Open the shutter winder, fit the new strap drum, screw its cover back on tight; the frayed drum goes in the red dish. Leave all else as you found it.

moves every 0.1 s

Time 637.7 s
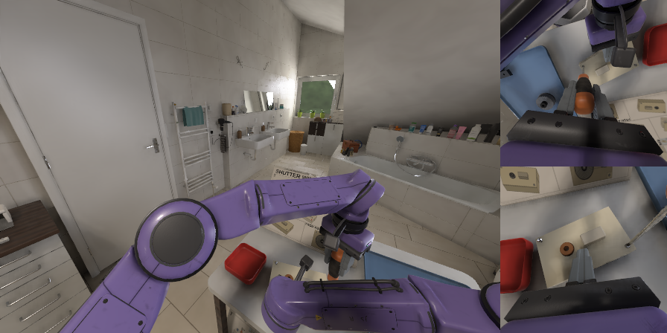C522 R537637335534573559586501449000e597575284 L556600326500600500449500586029e478545296

L502497503500555500500
L502498503500570500500
L502500501500577500500
L501501502500579500500
L502501501500579500500
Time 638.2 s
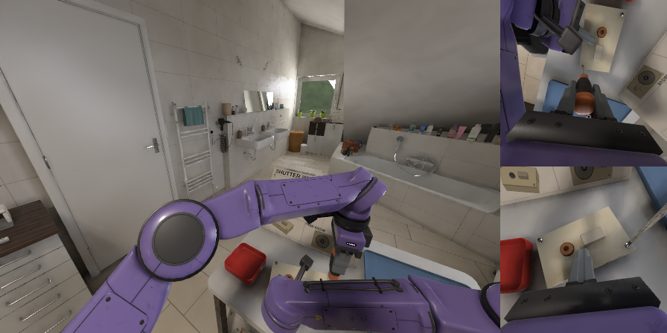C522 R537637335534573559586501449000e597575284 L556599326500600500543500590029e478546296

L501501501500579500500
L501501500500580500500
L500501500500580500500
L500501500500580500500
L500501500500580500500
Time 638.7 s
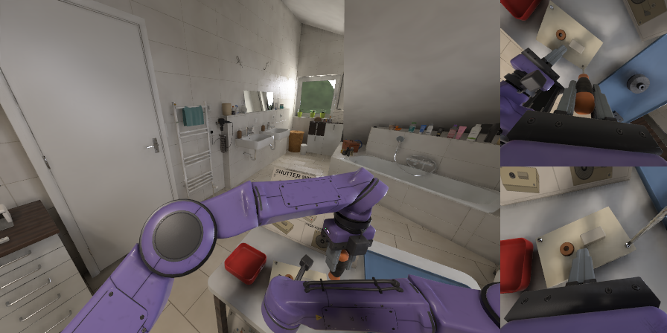C522 R537637335534573559586501449000e597575284 L556599326500600500599500512029e477547298

L500501500500580500500e499499501
L499501501500580500500
L499501501500580500500
L499501502500580500500
L499501502500580500500
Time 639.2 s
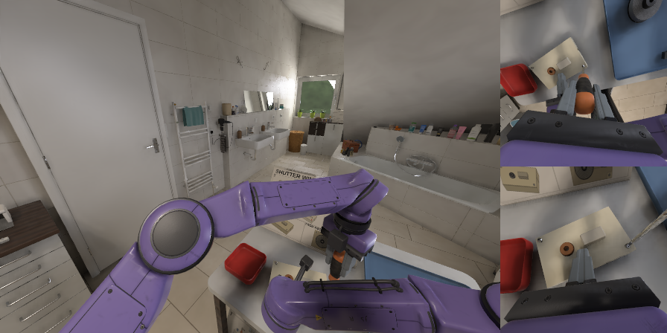C522 R537637335534573559586501449000e597575284 L556600325500600501544500410029e476548299

L498501502500580500500
L500501503499580501500
L500501503499580501500
L501501504499578501500
L500501503500569500500
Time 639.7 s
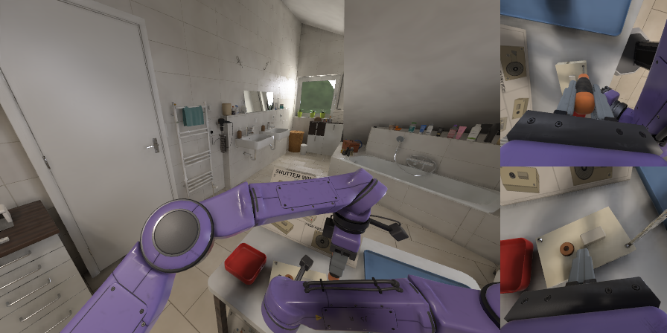C522 R537637335534573559586501449000e597575284 L555600326500600500448500415029e476549300

L500501503500557500500
L500504502500537500500
L500506501500515500500
L500506502499482500500
L501504501500453500500e500498498
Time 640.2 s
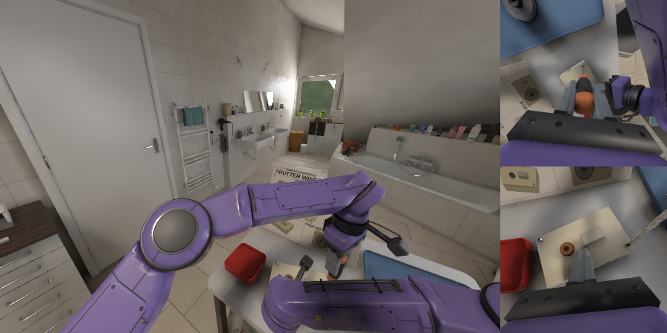C522 R537637335534573559586501449000e597575284 L555601326500600500418500442029e475550301

L501503501500433500500e502497497
L501503500500424500500
L502503501500422500500
L502503502499421500500
L502503503499421500500
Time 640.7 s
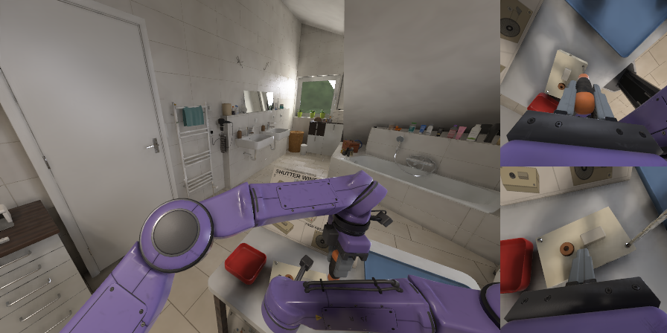C522 R537637335534573559586501449000e597575284 L556601326500600501497501400029e476549300

L503503502500420500500
L503503502500420500500e502497496
L503503502500420500500
L501503503500421499500
L503503503500421500500
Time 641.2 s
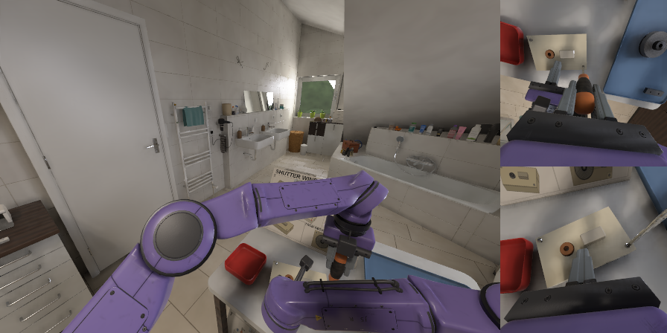C522 R537637335534573559586501449000e597575284 L556601326500600500593500463029e477548299

L502503504500421500500
L502503504500421500500
L502503504500421500500
L500503504500421499500
L501503505500420500500e500497496
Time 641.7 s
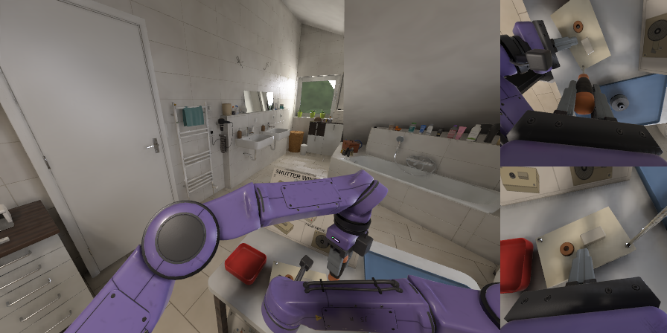C522 R537637335534573559586501449000e597575284 L556601326500600500576500565029e478548298

L501503503501420500500e500496496
L500503504500420500500
L500503503501421500500
L500503505500421500500e499495495
L500503504500425500500
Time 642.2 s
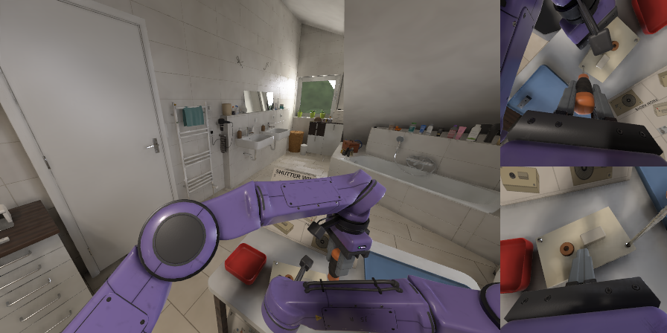C522 R537637335534573559586500449000e597575284 L556601327500600500476500597029e478546297

L500503504500445500500
L500503502501469500500
hold
hold
hold
hold
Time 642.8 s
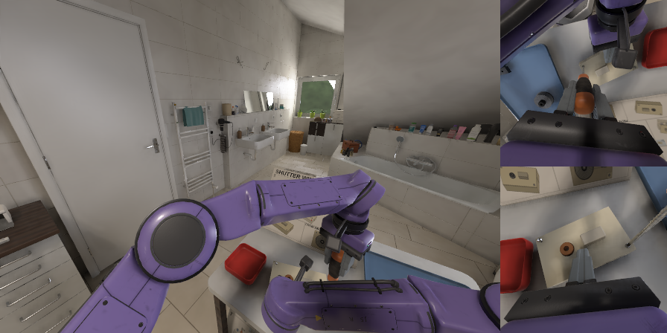C522 R537637335534573559586501449000e597575284 L556601326500600500443500582029e478545296

L500500503500504500500
L501497503500512500500
L501496503500533500500
L502496503500554500500
L502499502500571500500
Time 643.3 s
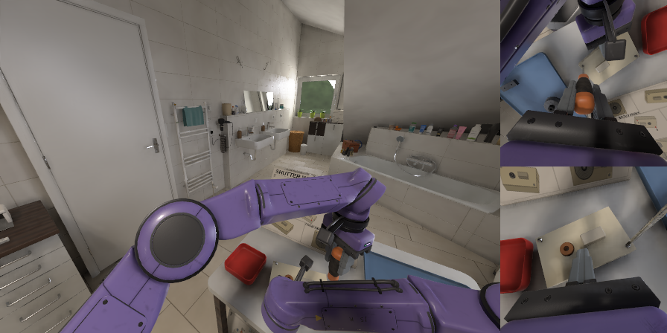C522 R537637335534573559586501449000e597575284 L556600327500600500460500592029e478545296

L503500501500577501500
L503501500500579501500
L501501501500580500500
L501501500500580500500
L501501502499580500500
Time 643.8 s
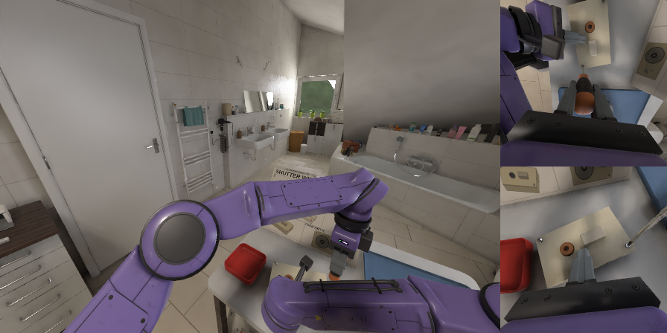C522 R537637335534573559586501449000e597575284 L556599326500600500570500571029e478547297

L500501500500580500500
L500501500500580500500
L500501500500580500500e498500501
L499501501500580500500
L499501501500580500500
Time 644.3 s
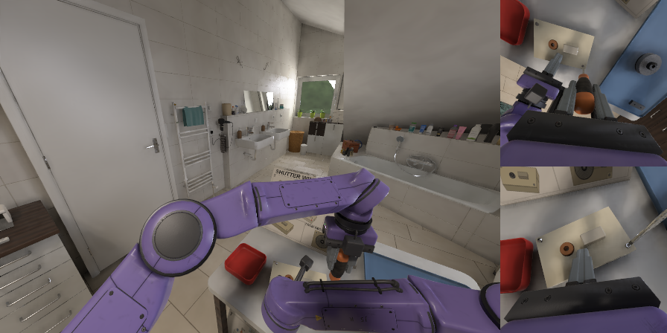C522 R537637335534573559586501449000e597575284 L556599326500600501598500479029e477548298

L499501501500580500500
L499501503499579500500
L500501503499579501500
L500500502500580501500
L499501502500580500500
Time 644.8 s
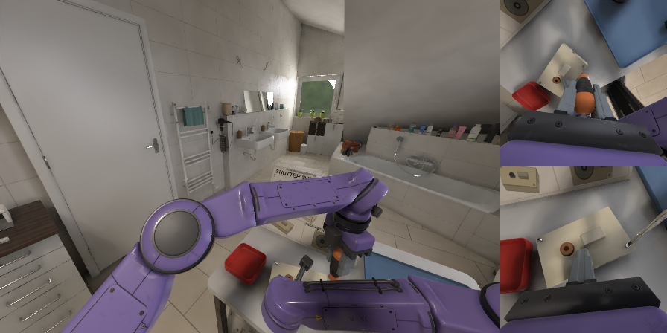C522 R537637335534573559586501449000e597575284 L556599325500600500513500401029e477549299

L499501502500580500500
L498501504499578500500
L501501503499570501500
L500502504499557500500
L500505502500537500500
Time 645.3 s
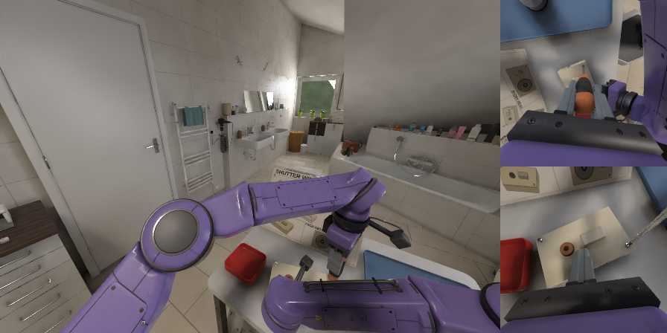C522 R537637335534573559586501449000e597575284 L555599326500600500421500438029e476549300

L500507502500515500500
L500507501500482500500e500498499
L501504501500453500500
L501503500500433500500
L502503500500424500500
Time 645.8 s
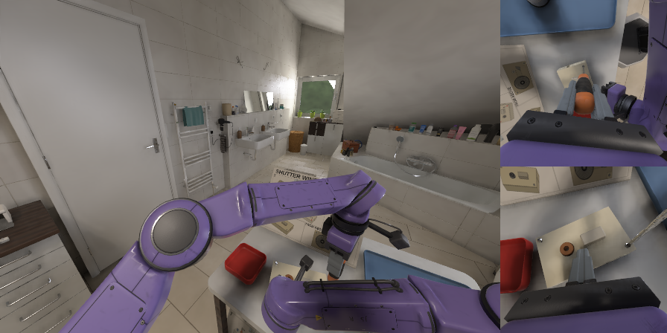C522 R537637335534573559586501449000e597575284 L555600326500600501438501422029e476549300

L502503502499422500500
L503503502499421500500
L503503502499421500500
L503503501500421500500
L502503501500421499500
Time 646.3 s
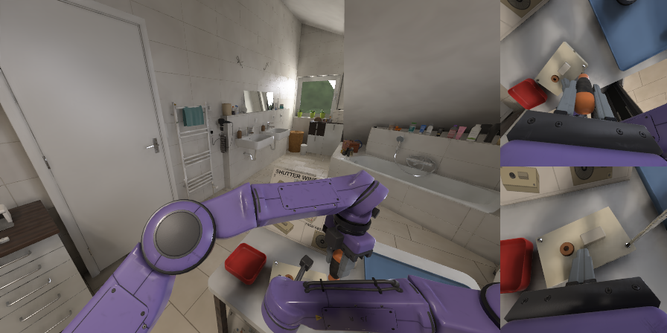C522 R537637335534573559586501449000e597575284 L556600326499600501540501409029e477549299

L502503502500421499500e501497497
L502503503500420499500
L502503504499420499500
L503503503500421500500
L503503504500421500500
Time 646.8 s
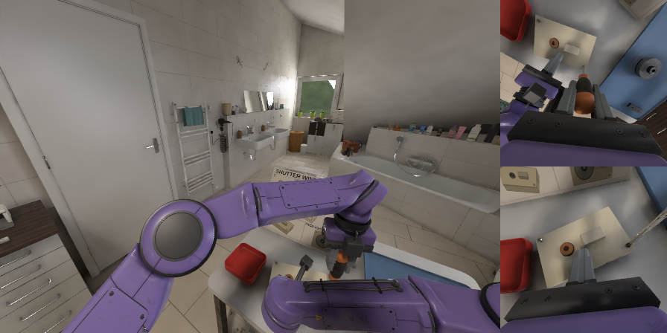C522 R537637335534573559586501449000e597575284 L556600326500600500600500495029e477548298

L503503504500421500500
L501503504500420499500
L500503504500421499500
L500503505500421499500e499495498
L501503505500421500500
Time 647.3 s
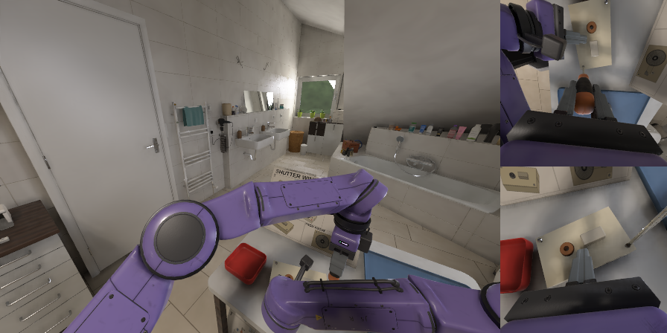C522 R537637335535573559586500449000e597575284 L556600326500600500550500586029e478547297

L500503504500420500500
L500503502501420500500
L500503502501425500500
L500503504500445500500
L500503503500469500500
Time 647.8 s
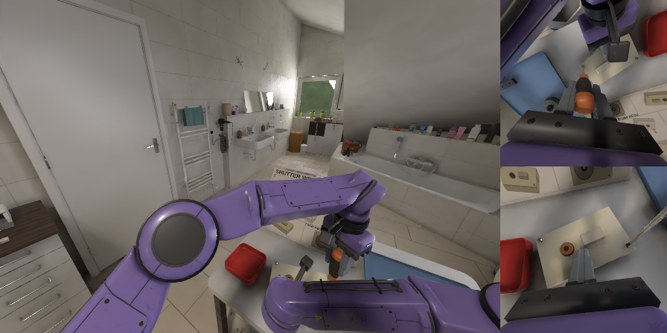C522 R537637335534573559586501449000e597575284 L556600326500600500451500587029e478545296

hold
hold
hold
L501503503
L501501503500502500500
L501498503500507500500
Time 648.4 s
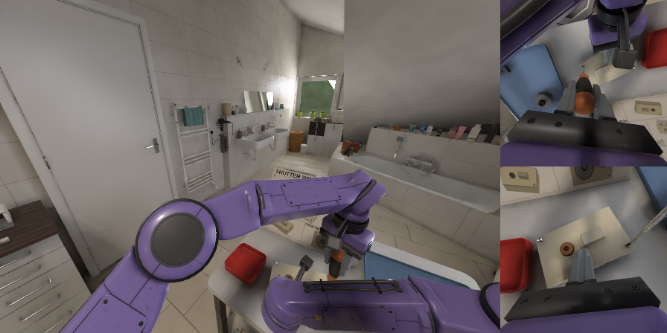C522 R537637335534573559586501449000e597575284 L556600326500600500442500582029e478545296

L501496503500522500500
L502496503500544500500
L502498503500564500500
L502500501500575500500
L502501501500579500500
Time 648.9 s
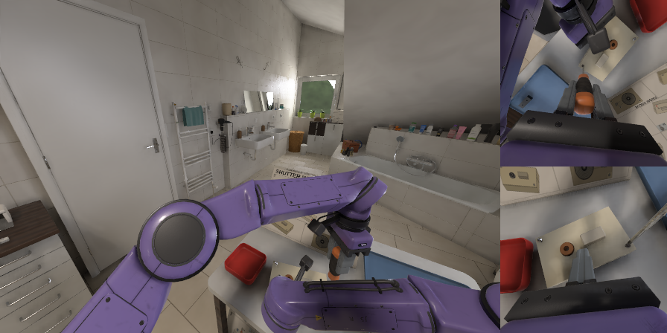C522 R537637335534573559586501449000e597575284 L556599327500600500488500599029e478546296

L501501501500579500500
L502501500500579501500
L502501500500579501500
L500501500500580500500e500500501
L500501500500580500500
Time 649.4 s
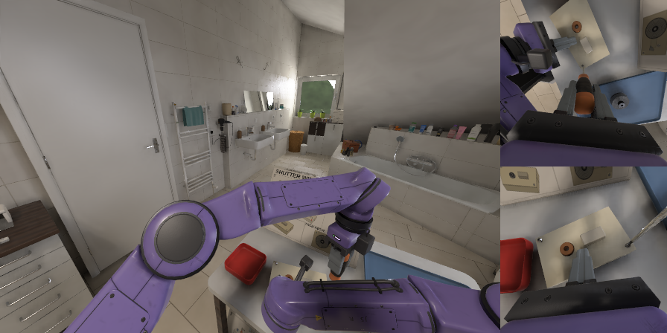C522 R537637335534573559586501449000e597575284 L557599326500600501584500555029e478547297

L500500502499580500500
L499501501500580500500
L499501501500580500500
L499501500500580500500
L499500501500580500500
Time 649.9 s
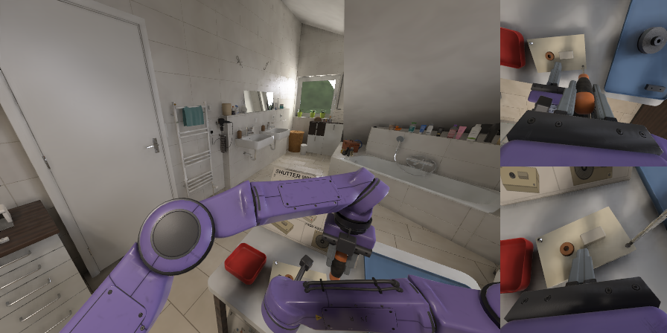C522 R537637335534573559586501449000e597575284 L556599325500600501579500439029e476548299

L500501503499580501500
L500501503499580501500
L500501503499580501500
L499501502500580500500
L499501503500580500500
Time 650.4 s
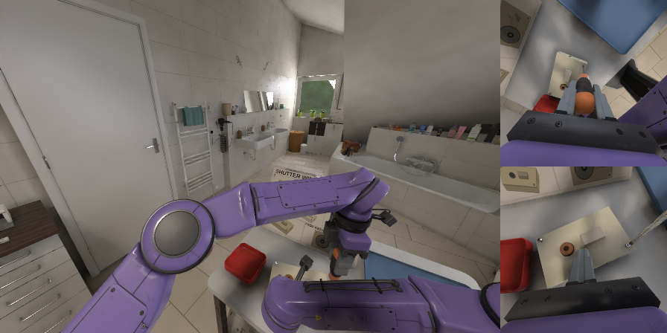C522 R537637335534573559586501449000e597575284 L556599325500600500490500400029e476549300

L499501504499574500500
L500501504499564500500e500499500
L500503504499547500500
L500506502500527500500
L500507501500499500500
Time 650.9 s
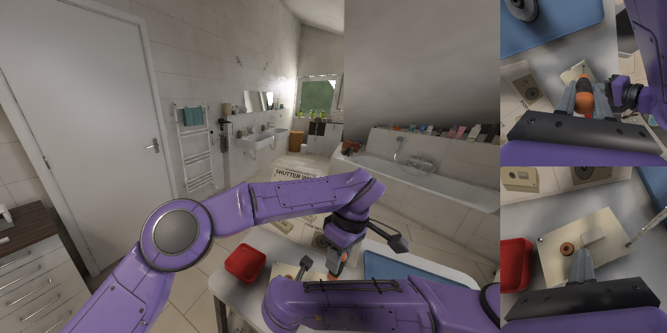C522 R537637335534573559586501449000e597575284 L555600326500600500414500449029e476549300

L500506501500467500500
L501504501500442500500
L501503500500428500500
L502503500500423500500
L502503502499421500500
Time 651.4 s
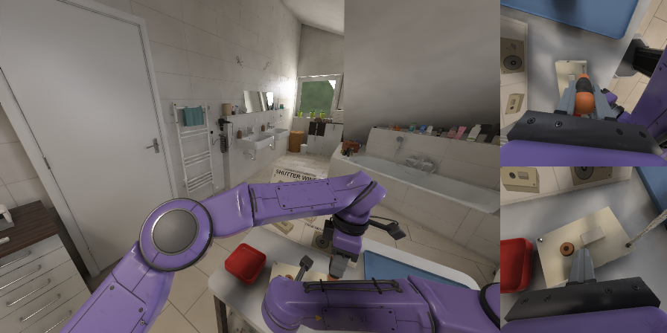C522 R537637335534573559586501449000e597575284 L555600326500600501466501406029e476549300

L503503502499421500500
L503503502499421500500
L503503501500421500500e503498496
L502503502500421499500
L502503502500421499500
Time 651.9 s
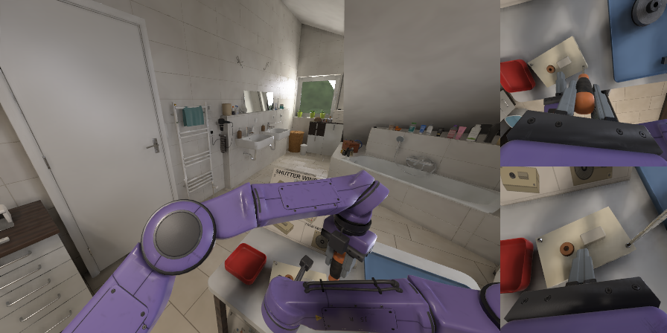C522 R537637335534573559586501449000e597575284 L556600326499600501559501419029e477548299

L502503503500421499500
L504503503500421500500
L504503503500421500500
L502503503500421499500
L501503504500421499500e499496498
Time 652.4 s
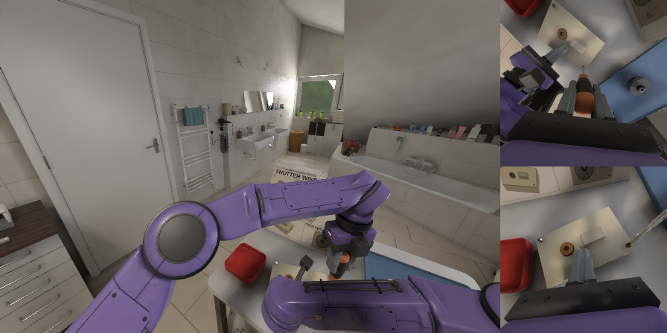C522 R537637335534573559586501449000e597575284 L557600326499600501596501527029e478548298

L500503505500421498500e499495498
L501503505500421499500
L501503505500420500500
L501503504500420500500
L500503505500421500500
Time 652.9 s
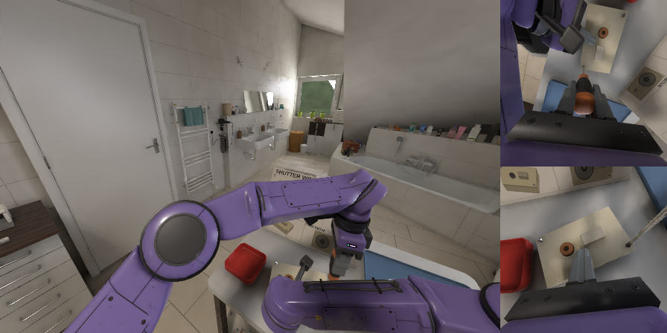C522 R537637335534573559586501449000e597575284 L556600326500600500520500598029e478547297

L500503503501421500500
L500503503501434500500
L500503502501457500500
hold
hold
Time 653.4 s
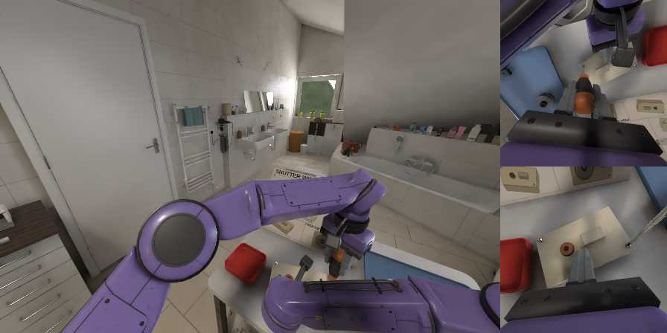C522 R537637335534573559586501449000e597575284 L556600326500600500444500583029e478545296

L501503503
hold
L501503503500500500500
L501499503500504500500
L501496503500512500500
L502496503500533500500
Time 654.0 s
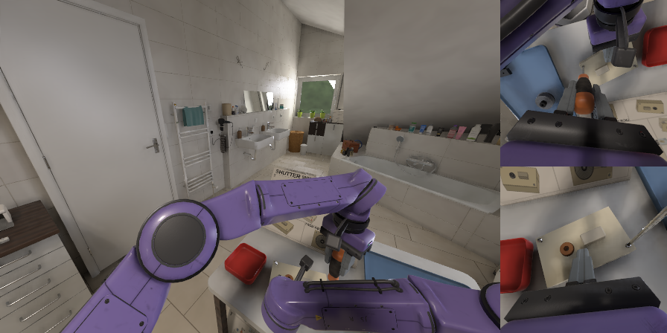C522 R537637335534573559586501449000e597575284 L556600326500600500446500584029e478545296

L502497502500555500500
L502499501500571500500
L501500501500577500500
L501501501500579500500
L501501501500580500500
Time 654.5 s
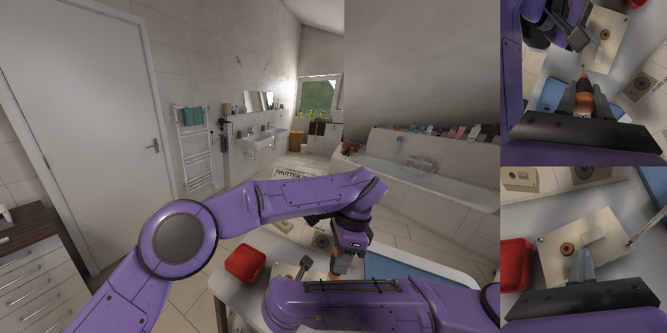C522 R537637335534573559586501449000e597575284 L556599326500600500532500595029e478546297

L501501501500580500500e501501501
L500501500500580500500
L501501500500580501500
L501501500500580501500
L501501500500580501500
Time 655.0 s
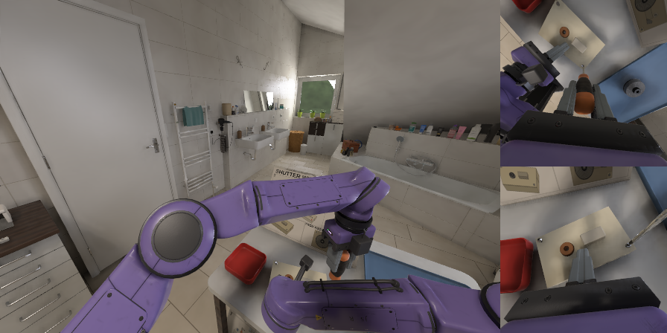C522 R537637335534573559586501449000e597575284 L556599326500600501599500512029e478547298

L500501502499579500500
L499501502499579500500
L499501502499580500500
L499501501500580500500
L499501502500580500500
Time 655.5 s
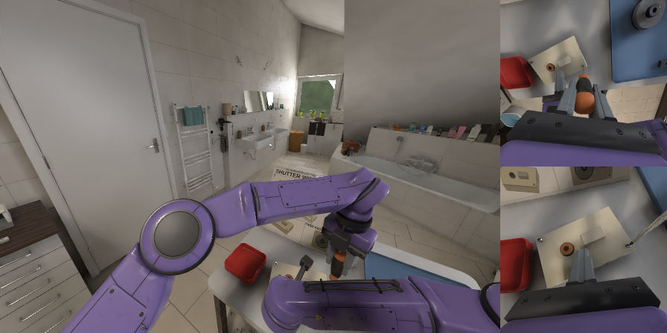C522 R537637335534573559586501449000e597575284 L556599325500600500563500422029e477548299

L499501503499580500500
L498501504499580500500
L499501504499580500500e499499500
L499501502500578500500
L500501502500569500500
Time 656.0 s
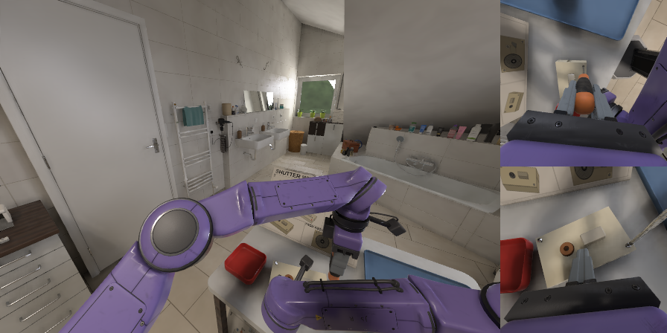C522 R537637335534573559586501449000e597575284 L555599326500600500457500410029e476548300

L500502503500557500500
L501505503500537501500
L502507502500515501500
L500507501500482500500
L501504501500453500500
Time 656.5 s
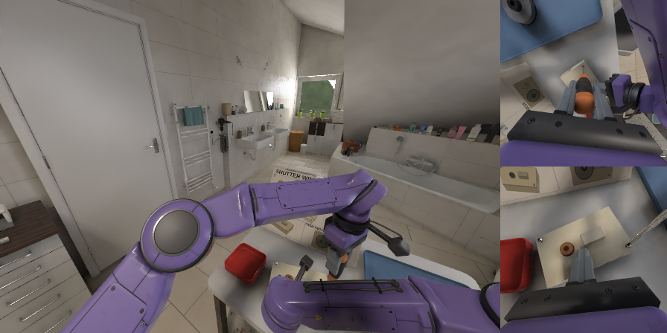C522 R537637335534573559586501449000e597575284 L555600326500600501415500447029e476549300

L501503501500433500500
L501503501499425500500
L502503501499422500500
L502503502499421500500
L502503502499420500500
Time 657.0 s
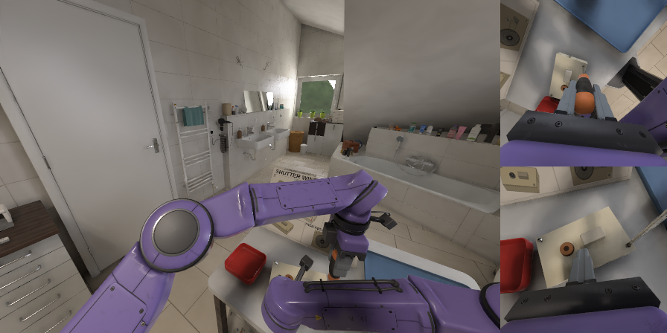C522 R537637335534573559586501449000e597575284 L556600326500600501497501400029e476549300

L503503501500421500500
L503503501500421500500e501497496
L502503501500421499500
L502503502500420499500
L502503502500420499500
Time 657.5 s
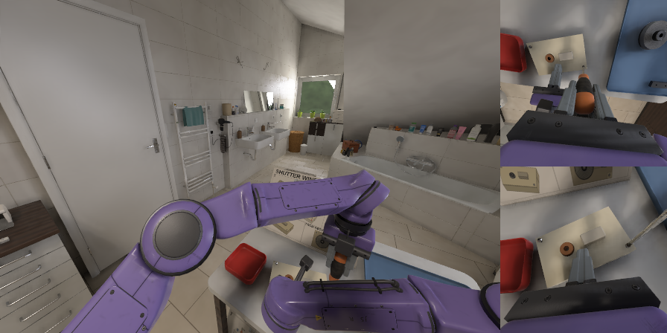C522 R537637335534573559586501449000e597575284 L556600325500600501588501452029e477548299

L502503504499421499500
L502503504499421499500
L502503505499421499500
L503503504500421500500
L502503504500421500500e502497496
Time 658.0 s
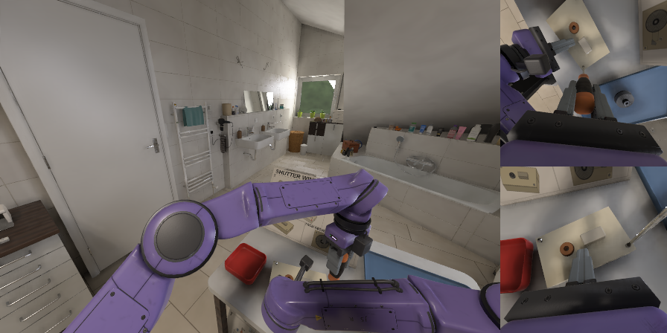C522 R537637335534573559586500449000e597575284 L556600326500600500582500557029e478548298

L502503504500421500500e500496495
L500503503501420499500
L500503503501420499500
L501503503501421500500
L500503504500425500500
